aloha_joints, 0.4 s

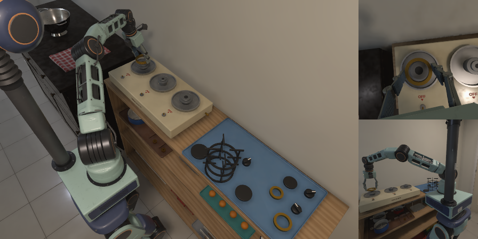R joints -65 60 -43 50 30 65 26, 551 504 154, 28 5 -96, 16 -99 0, 81. Torso joints 405. Base. Camera -72 -527 980, 43 49 -76, 75 -66 1
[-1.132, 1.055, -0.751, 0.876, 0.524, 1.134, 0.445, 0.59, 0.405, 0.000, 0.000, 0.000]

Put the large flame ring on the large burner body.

[-1.139, 1.068, -0.741, 0.909, 0.526, 1.092, 0.443, 0.52, 0.405, 0.000, 0.000, 0.000]
